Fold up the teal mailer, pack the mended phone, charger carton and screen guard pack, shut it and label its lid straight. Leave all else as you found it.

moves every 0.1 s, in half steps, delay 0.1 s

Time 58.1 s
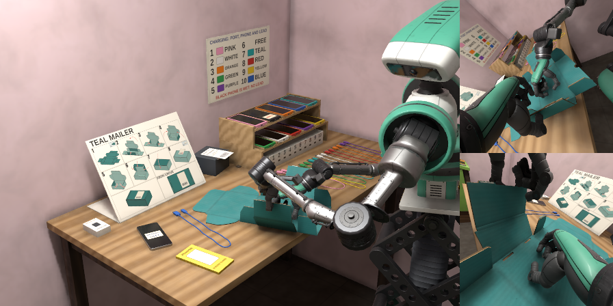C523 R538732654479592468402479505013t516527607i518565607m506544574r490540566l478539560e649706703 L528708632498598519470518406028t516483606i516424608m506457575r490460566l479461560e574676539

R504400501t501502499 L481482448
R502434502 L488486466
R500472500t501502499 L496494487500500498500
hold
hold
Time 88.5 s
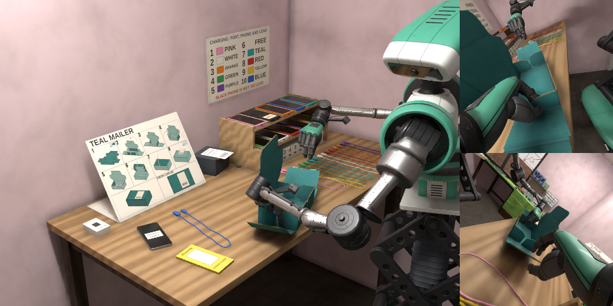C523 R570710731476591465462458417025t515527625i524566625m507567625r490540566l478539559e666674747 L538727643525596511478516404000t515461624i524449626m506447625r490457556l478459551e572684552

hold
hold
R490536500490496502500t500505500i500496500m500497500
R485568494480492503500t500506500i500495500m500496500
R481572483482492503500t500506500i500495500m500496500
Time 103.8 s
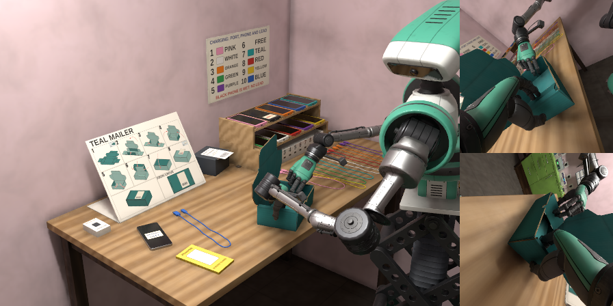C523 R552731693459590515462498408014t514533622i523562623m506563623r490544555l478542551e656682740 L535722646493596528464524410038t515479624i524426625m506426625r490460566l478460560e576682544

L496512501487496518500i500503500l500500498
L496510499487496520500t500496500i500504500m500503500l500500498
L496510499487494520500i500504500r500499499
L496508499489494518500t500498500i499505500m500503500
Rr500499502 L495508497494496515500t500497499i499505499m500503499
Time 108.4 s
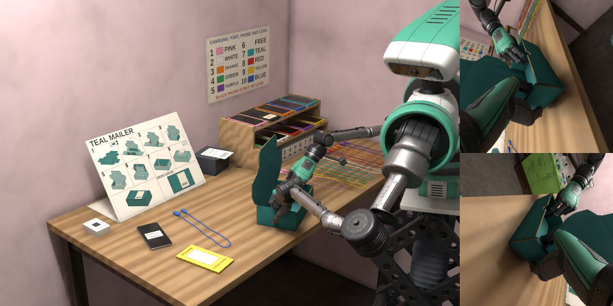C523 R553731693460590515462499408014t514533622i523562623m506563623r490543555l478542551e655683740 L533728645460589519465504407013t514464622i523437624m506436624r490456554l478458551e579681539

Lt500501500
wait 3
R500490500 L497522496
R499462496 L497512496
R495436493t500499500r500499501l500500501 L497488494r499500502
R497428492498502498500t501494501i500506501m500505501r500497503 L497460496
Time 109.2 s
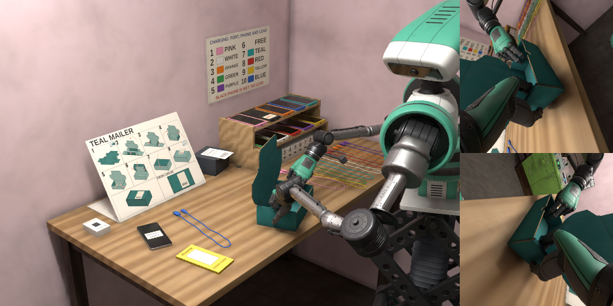C523 R553726693461591515462499408014t514533622i523562623m506563623r490543556l478542551e654681741 L533728644460590518465504406015t514465622i523437624m506436624r490456554l478458551e579681539

R508430499491506495500t501487502i501512502m500512502r500498506l501498505 L496436499t500502500i500499500r500501502l500501501
R522434510483510495500t501482502i501517502m500517502l501499503 L502428498502500498500t500506501i500496500m500497501l500500503
R535446524474514492500t500482501i501518501m500517501r500500503l501498505 L504430485505496491500t501513502i500490501m500491501r500501503l501501503
R540456532470516491500i500512500r500500502l501499504 L505436473507492485500t501518502i501485501m500485501r500502507l501502506
R542462533470518489500t500493500r500500502l500499504 L505448459510486478500t500520501i501483501m500482501r500501504
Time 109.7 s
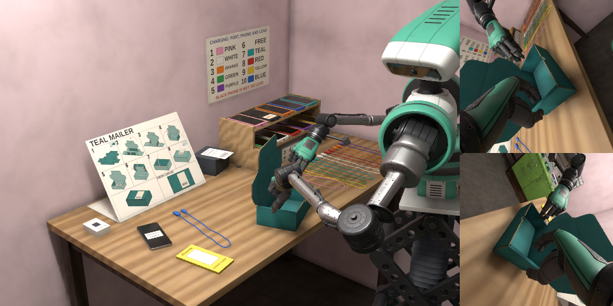C523 R557710695465594506454489412055t515513624i524582626m506582625r490540562l479539556e661675746 L533713642464591519467506406030t515474624i523429625m506430625r490458558l478459554e577674535

R540466530472516489500r500500502l500500502 L506456450514484473500t500514500l500500503
R526478520481512493500r500500502 L507462446513482471500i500494500r500500502l501500502
Rr500500502 L508466450514484473500
Rr500500502 L505478469509490482500
Rm501501500 L500492488r500500502
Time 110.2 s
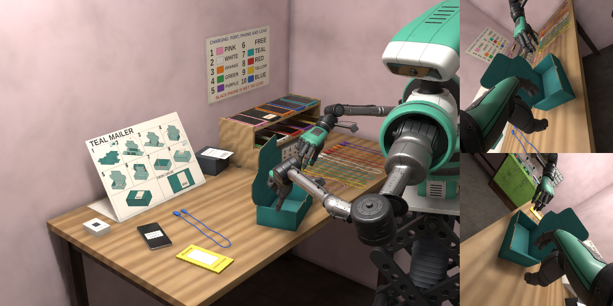C523 R564704699470595494445477420062t515508624i524585625m506585625r490540565l478539559e668670749 L536703630482595526483522404062t515491624i524415626m506414626r490459564l479461559e582661524

L498500498
hold
Lr500501501
hold
hold
R504500499 L504500499
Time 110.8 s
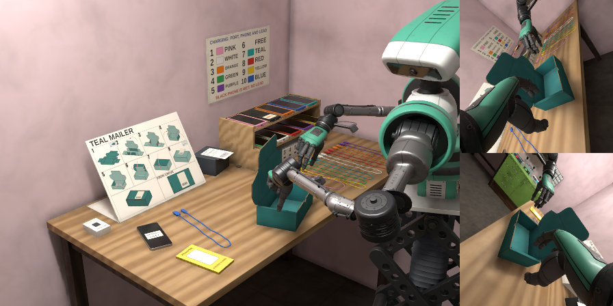C523 R564704699470595494445478420063t515508624i524585625m507586625r490540566l478539559e668670749 L536702629483595526483523404062t515492624i524415626m506414626r490460566l479461559e582661524

hold
R504498499
hold
hold
hold
R497502521499514494500 L492500477495488497500t500504501i500496500m500497500
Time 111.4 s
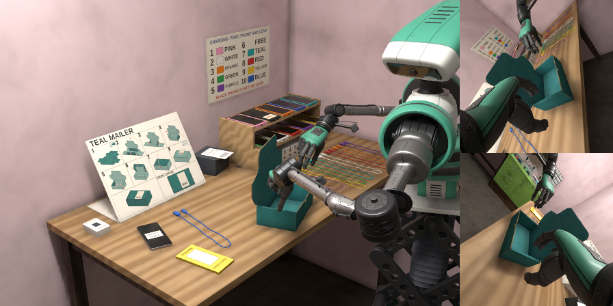C523 R564704699470595494445478420063t515508624i524585625m507586625r490540566l478539559e669670749 L536702629483595526483523404062t515492624i524415626m506414626r490460566l479461559e582660523

R497502543500526490500 L486500456493476493500t500509501i500491500m500491500
R498502557500534488500 L484498442490470492500t500514500i500488500m500486500e503380471
R497502555502536487500 L484498444490470492500t500516499i500484499m500484500e493342485
R495502556502536487500e508478509 L483498446489470494500t500511498m500488499e489334506
R496500558502536487500 L480500445489470494500i500494499e498364514
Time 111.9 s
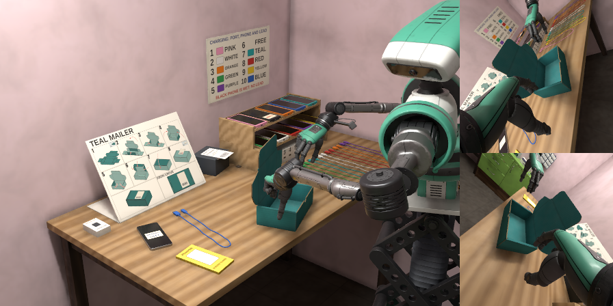C523 R564705710478598500426483435063t515508624i524585625m507586625r490540566l478539559e671666751 L533702618485597516505517402096t515510624i524397625m507398626r490460566l479461559e582631519

R496502558500536488500 L480500443488470492500m500498500e507400515
R497502551500534488500 L480500445491470493500e511428514
R498500533501522492500 L487500462493480495500e508458509
Le505482503
hold
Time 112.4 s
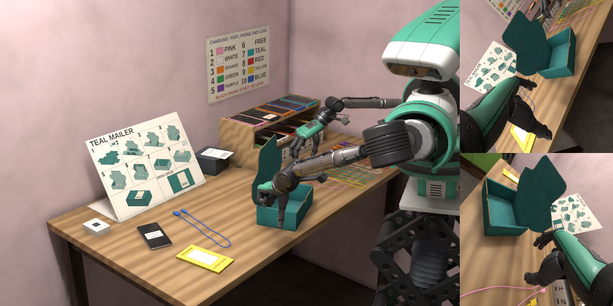C523 R564705722488599505410491456063t515508624i524585625m507586625r490540566l478539559e672663752 L529703606488599506527509404096t515512623i524394624m507394626r490460566l479461559e584615522

hold
hold
R500500500
B501501499
B505506494
B513514484
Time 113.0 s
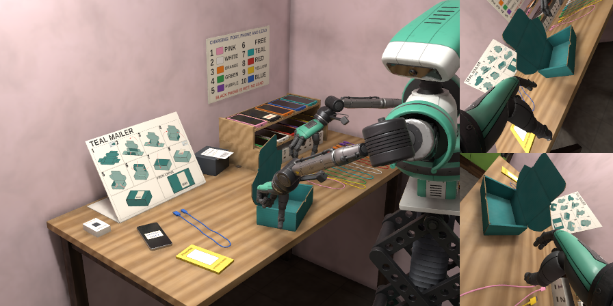C523 R564705722487599505410491456063t515508624i524585625m507586625r490540566l478539559e671664751 L529703606488599505527508404096t515512623i524394624m507394626r490460566l479461559e582615522

B524524472
B533533462
B538539456
B540540453
B539539454
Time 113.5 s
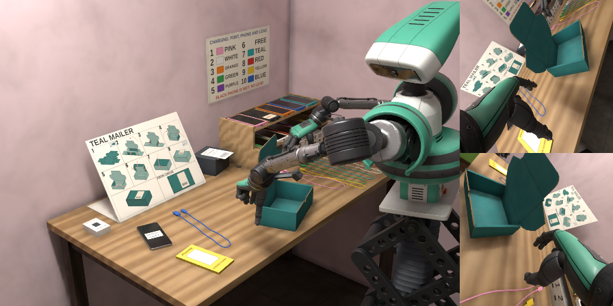C523 R555705725488599507406491467063t515508624i524585625m507586625r490540566l478539559e666664740 L507703613489599507516508402096t515512623i524395624m507394626r490460566l479461559e548615524

B535535459
B528528467
B519519478
hold
hold
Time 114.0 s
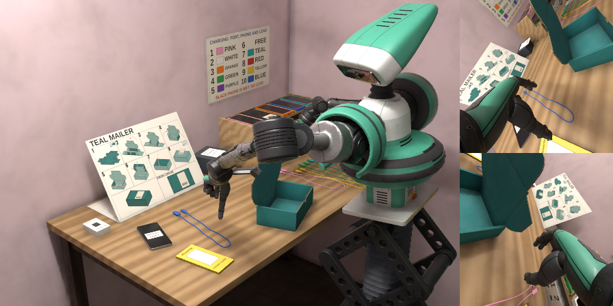C523 R547705728490599508403491478063t515508624i524585625m507586625r490540566l478539559e660664732 L487704623490599508504508400096t515512623i524394624m507394626r490460566l479461559e522615529

hold
hold
hold
hold
hold
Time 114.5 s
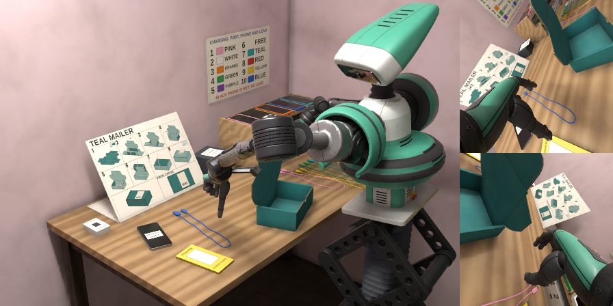C523 R548705728489599508403491478063t515508624i524585625m507586625r490540566l478539559e660664732 L488703623489599508504508400096t515512623i524394624m507394626r490460566l479461559e522615529

hold
hold
Le501508496
Le504522487
Le505532483
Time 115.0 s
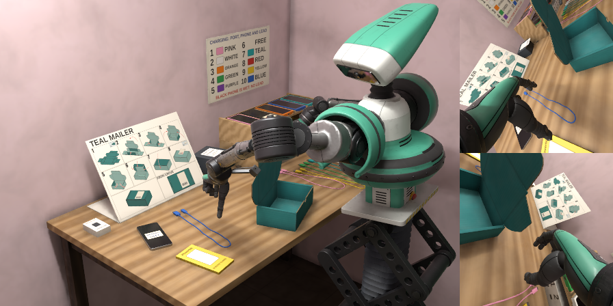C523 R549705728489599508403491478063t515508624i524585625m507586625r490540566l478539559e660664732 L488703623489599508504508400096t515512623i524394624m507394626r490460566l479461559e523617528

L500500498e507532481
L500500498500498500500e506530485
L490500500500488500500e503526491
L474504504500472498500e496518499
L465504506502462498500e492514503
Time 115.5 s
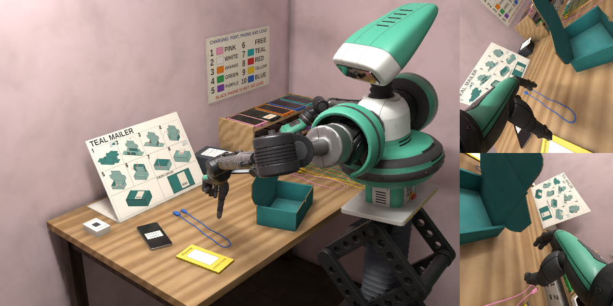C523 R549705728489599508403491478063t515508624i524585625m507586625r490540566l478539559e660664732 L487703623489599507509508401096t515512623i524395624m507394626r490460566l479461559e523624525

L463504506502460498500e492516501
L462502504502460498500e492528501
L462504504502460498500e490542504
L463502506502460498500
L463504506502460498500
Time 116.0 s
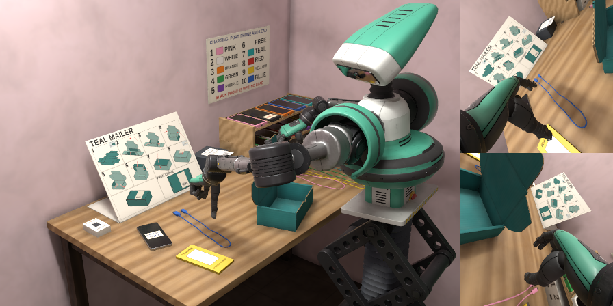C523 R549705728489599508403491478063t515508624i524585625m507586625r490540566l478539559e660664732 L477704624490599505543509410096t515512623i524395624m507394626r490460566l479461559e521632525

L462502504502460498500
L462504504502458498500
L464504504500460498500
L465504506500460498500
L462504504500460498500
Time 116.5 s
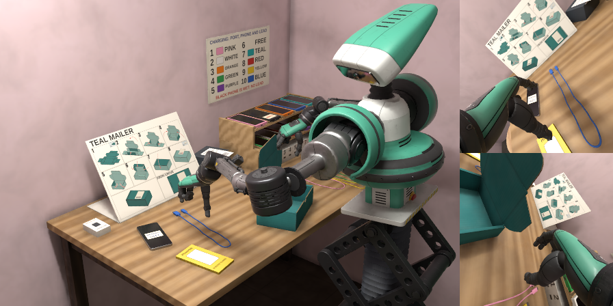C523 R549705728489599508403491478063t515508624i524585625m507586625r490540566l478539559e660664732 L468705625492600503571508430096t515512623i524395624m507394626r490460566l479461559e520651528

L463504506502460498500
L462506504500460498500
L464504504500460498500
L465504506500460498500
L463504506502460500500
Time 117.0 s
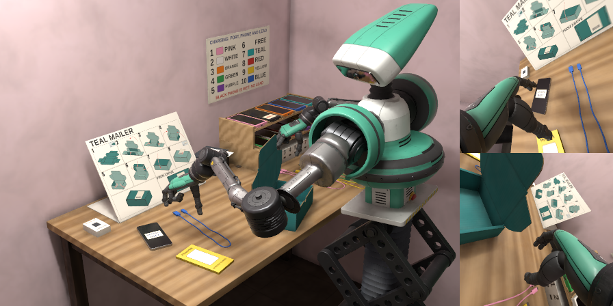C523 R548705728489599508403491478063t515508624i524585625m507586625r490540566l478539559e660664732 L458706626494600501591506459096t515512623i524395624m507394626r490460566l479461559e517667538

L462506504500460500500
L462504504500460498500
L464504504500460498500
L464504504502460498500
L462504504502460498500
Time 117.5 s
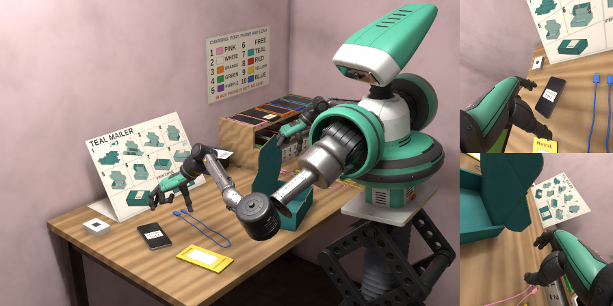C523 R548705728489599508403491478063t515508624i524585625m507586625r490540566l478539559e660664732 L449707628496600500600504493096t515512623i524395624m507394626r490460566l479461559e514675551

L462504504500462498500
L462504504500462498500
L464504504500460498500
L462504504502460498500
L464504504502460498500
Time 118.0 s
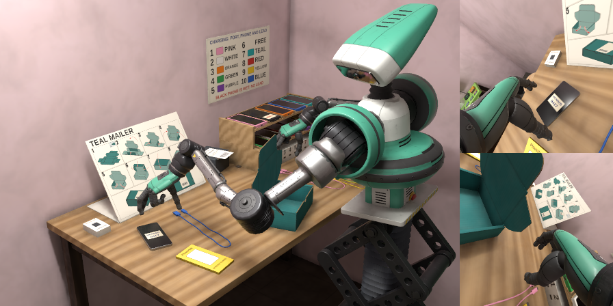C523 R548705728489599508403491478063t515508624i524585625m507586625r490540566l478539559e660664732 L439709629499600500596501527096t515512623i524395624m507394626r490460566l479461559e510678567

L474502502500472500500
hold
hold
hold
L500524502500498500500
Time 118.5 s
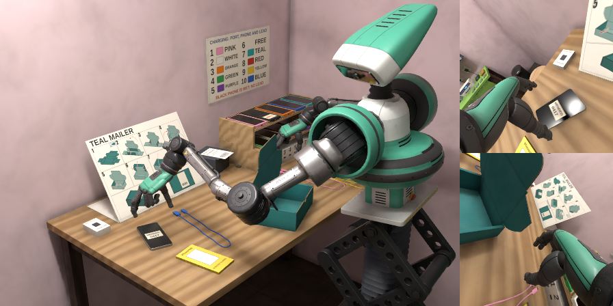C523 R548705728489599508403491478063t515508624i524585625m507586625r490540566l478539559e660664732 L435709630500600500591500542096t515512623i524395624m507394626r490460566l479461559e509677572

L497548507500494500500e506506509
L497562509500494500500
L495558509500494500500
L499558506500494500500
L499548504
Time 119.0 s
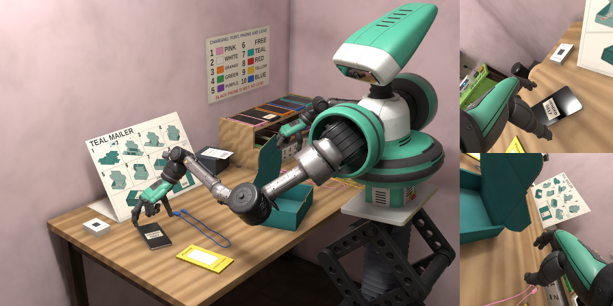C523 R548705728489599508403491478063t515508624i524585625m507586625r490540566l478539559e660664732 L434721631500600500589500546096t515512623i524395624m507394626r490460566l479461559e511680576

L498530502
hold
hold
L502498500
hold
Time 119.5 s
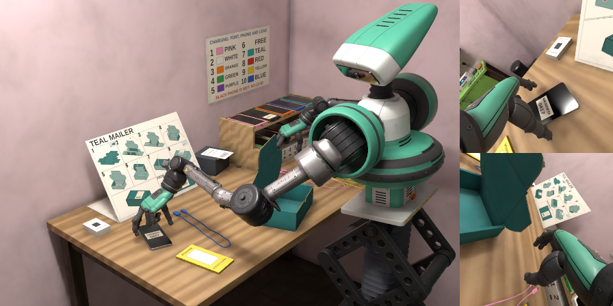C523 R548705728489599508403491478063t515508624i524585625m507586625r490540566l478539559e660664732 L434726632500600500588500547096t515512623i524395624m507394626r490460566l479461559e511681577

L504508499500502500500
L506524501500504500500
L508534501500506500500
L506534501
L502522500
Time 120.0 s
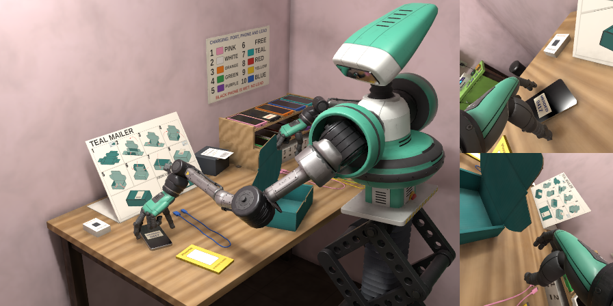C523 R548705728489599508403491478063t515508624i524585625m507586625r490540566l478539559e660664732 L435731632500600500590500544096t515512623i524395624m507394626r490460566l479461559e513683576

hold
L500502500
Lt500493502i500503501m500502500
Lt500487501i500508501m500508500
Lt500485501i500511501m500512500
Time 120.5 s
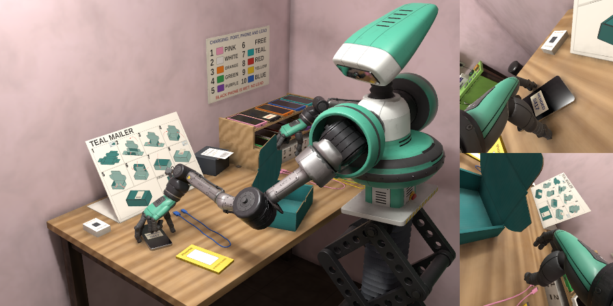C523 R549705728489599508403491478063t515508624i524585625m507586625r490540566l478539559e660663732 L435733632499600500590501544094t515506625i524399626m506395625r490460566l479461559e513683576

Lt500489500i500511500m500512500
Lt500489500m500512500
Lt500494500i500496500m500512500
Lt500493500m500510500
Lt501490500i499505500m500502500r500500499
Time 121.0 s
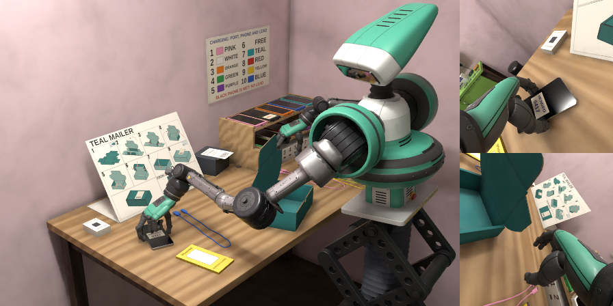C523 R549705728489599508403491478063t515508624i524585625m507586625r490540566l478539559e660664732 L435733632500600500590500544075t515496624i524403626m506409625r490460566l479461559e513683576

Lt501481499i499513500m500505500r500500497l500500498
Lt501474498i499515500m500509499
Lt501476498i500509500m500510499r500500497l501500497
Lt501476498i500511500m500512499r500500497
Lr500500497l501499498
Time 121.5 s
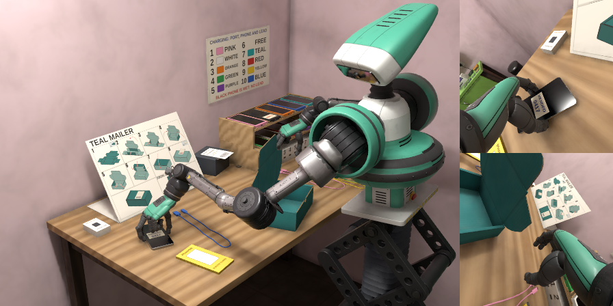C523 R549705728489599508403491478063t515508624i524585625m507586625r490540566l478539559e660664732 L436733632500600500590500544069t515493624i524410626m507409625r490460562l479461556e513683576

Lr500500497l500500498
hold
Li499510500m499511499r500499497l500500498
R515500516 L500496498
R542498545 L500482498
R567498570 L500460498m500511499r499499498l500499499
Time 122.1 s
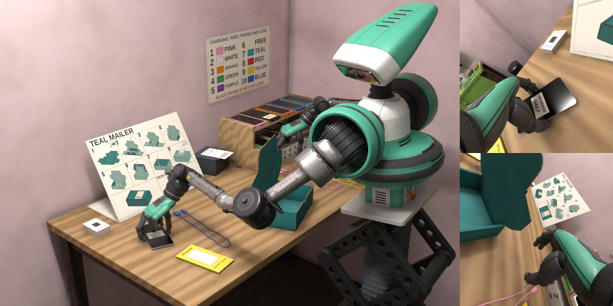C523 R552705732489599508403491478063t515508624i524585625m507586625r490540566l479539559e664660732 L435732632500600500590500544069t515493624i524410625m506409625r491459558l479460553e513683576

R578498578 L500436502
R563498562 L500424502
R532498535 L500420502r500498499l500499499e483476495
R508500509502500500500 L502434498500508500500
L507462491498524500500
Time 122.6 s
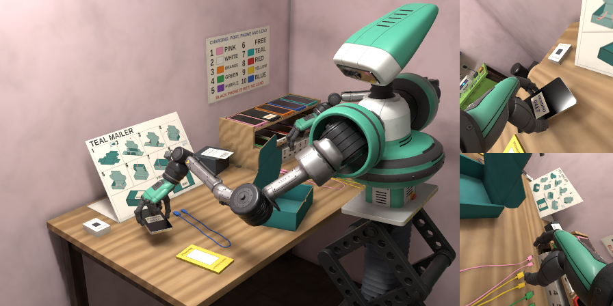C523 R564705744489599508403491478063t515508624i524585625m507586625r490540566l478539559e673647731 L436715632499600500590500543069t515493624i524410625m506409625r490457556l478459551e510678574

L512482486498536502500
L516490485498540502500
L516490487500540502500
L516490487500540502500
L514488485498542502500
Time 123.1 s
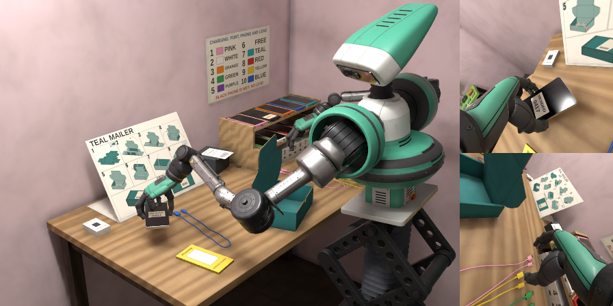C523 R564705744489599509403491478063t515508624i524585625m507586625r490540566l478539559e673647731 L439712629497600500599503511069t515493624i524410625m506409625r490457556l478459551e512677560

L514490485498542502500
R500498500 L514488485500540502500
L516490487500540502500
L516488485499540504500e509466446
L516490485499540504500
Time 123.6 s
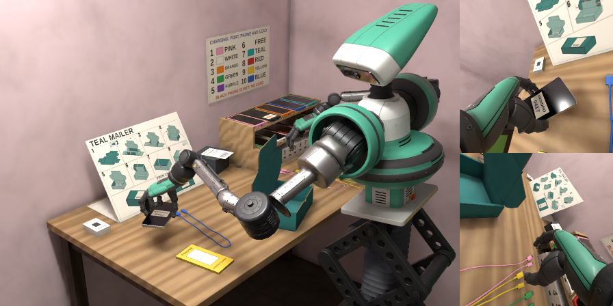C523 R564705744489599509403491478063t515508624i524585625m507586625r490540566l479539559e673647731 L442710625494600500597506475069t515493624i524410625m506409625r490457556l478459551e515672546

L514490485500540502500
L514490485500540502500
L514488485500540502500
L516488485498540502500
L514488485498540502500
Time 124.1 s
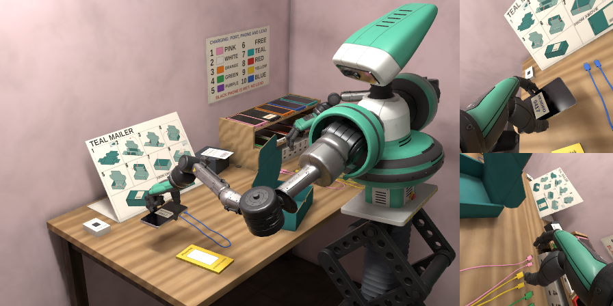C523 R564705744489599509403491478063t515508624i524585625m507586625r490540566l478539559e673647731 L446708622491600501582508444069t515493624i524410625m506409625r490457556l478459551e517662535

L516490485498540502500
L516490485500540502500
L514488485500540502500
L514488485500540502500
L514490485498540502500
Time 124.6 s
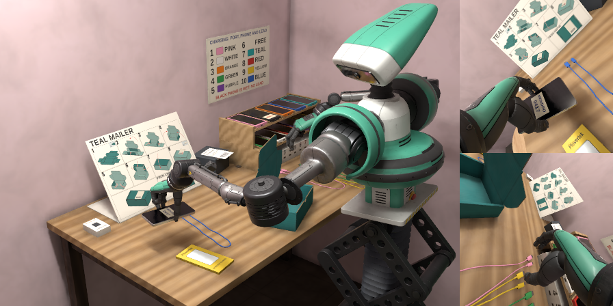C523 R564705744489599509403491478063t515508624i524585625m507586625r490540566l478539559e673647731 L450706618490599504558509419069t515493624i524410625m506409625r490457556l478459551e519651529

L513490483498540502500
L514490485498542502500
L514490485498542502500
L516492485498542502500
L516490485498540502500
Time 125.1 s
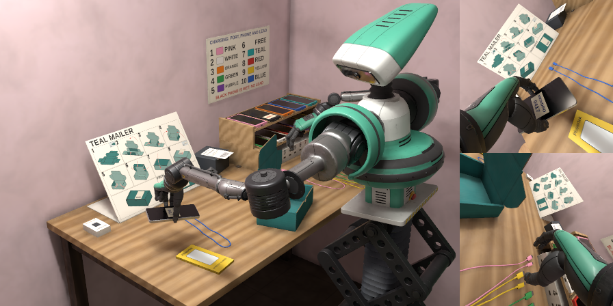C523 R564705744489599509403491478063t515508624i524585625m507586625r490540566l479539559e673647731 L453704614489599506525509404069t515493624i524410625m507409625r490457556l478459551e520647527

L516490485498540502500
L512492488500532502500
L507494495500518500500
hold
L500498500
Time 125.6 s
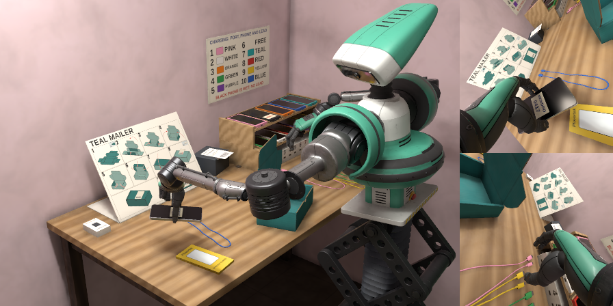C523 R564705744489599509403491478063t515508624i524585625m507586625r490540566l478539559e673647731 L455703612489599509504509400069t515493624i524410625m506409625r490457556l478459551e520648528

hold
hold
B492502500
B477506501
B461510502
B450512502
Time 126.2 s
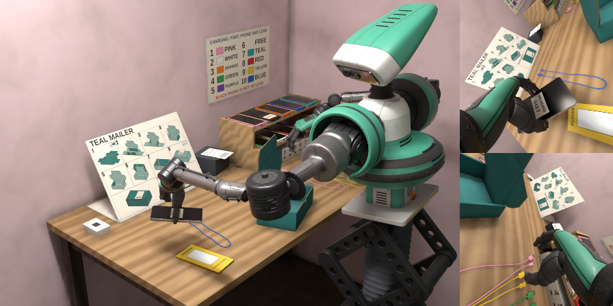C523 R566706741490599508403492478063t515508624i524585625m507586625r490540566l478539559e678647724 L458704609490599508504508400069t515493624i524410625m506409625r490457556l478459551e525648521

B444513502
B446513502
B454511502
B468508501
B483504501
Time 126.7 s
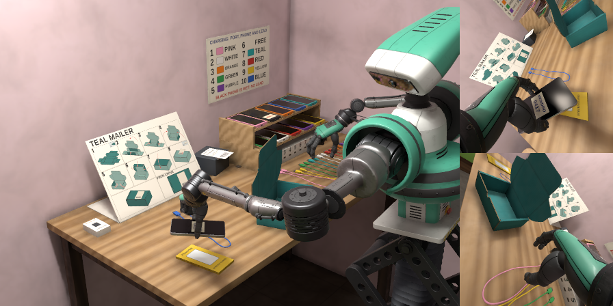C523 R583704718489599509403491477063t515508624i524585625m507586625r490540566l478539559e693647706 L476702586489599509505509401069t515493624i524410625m507409625r490457556l478459551e541648501

hold
hold
Lt502476497i499511500
hold
hold
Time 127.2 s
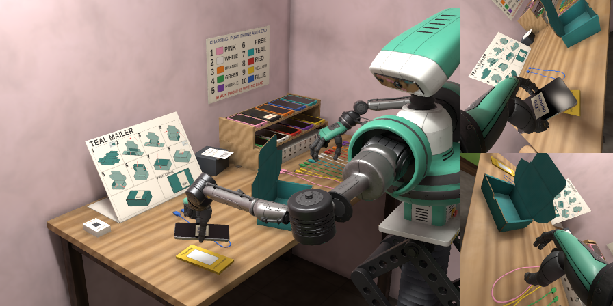C523 R584705717489599509403491477063t515508624i524585625m507586625r490540566l478539559e693647705 L477703585489599508505509401069t515493624i524410625m506409625r490457556l478459551e542648500

hold
hold
hold
hold
hold
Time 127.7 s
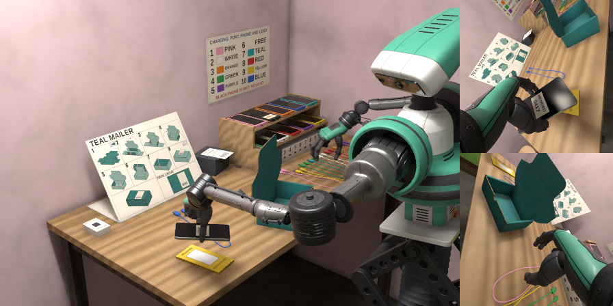C523 R584705717489599509403491477063t515508624i524585625m507586625r490540566l478539559e693647705 L477703585489599508505509401069t515493624i524409625m506409625r490457556l478459551e542648500

L535498524500488500500
L570500551500474498500
L595502567499468496500
L597502569501468496500
L597504569503470495500
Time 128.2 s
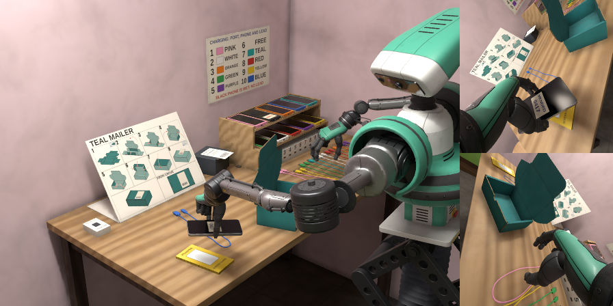C523 R584705717489599509403491477063t515508624i524585625m507586625r490540566l478539559e693647705 L490703594489599506522508403069t515493624i523409625m506409625r490457556l478459551e543637498

L595504567504470497500
L594504565501468496500
L592502565501466496500
L591502568502466498500
L589504568502468498500
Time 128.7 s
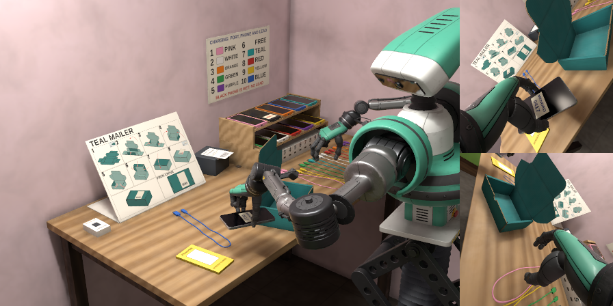C523 R584705717489599509403491477063t515508624i524585625m507586625r490540566l478539559e693647705 L514704610492600504547508412069t516493624i523409625m506409625r490457556l478459551e543660503

L586504573502468498500t500476498
L579504580499466496500
L572504587499466496500
L565504594500468498500
L554504600500468498500e510560653
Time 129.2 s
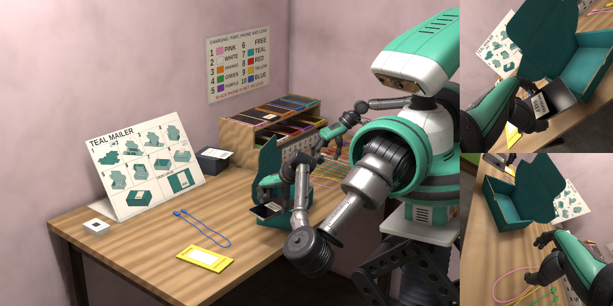C523 R584705717489599509403491477063t515508624i524585625m507586625r490540566l478539559e693647705 L534705629494600503571507430069t515493624i523410625m506409625r490457556l478459551e545690533

L548504603500468498500e514540652
L542504604500468498500e523524646
L542504604502468498500e532512639
L540502605502468498500
L537502597502472498500
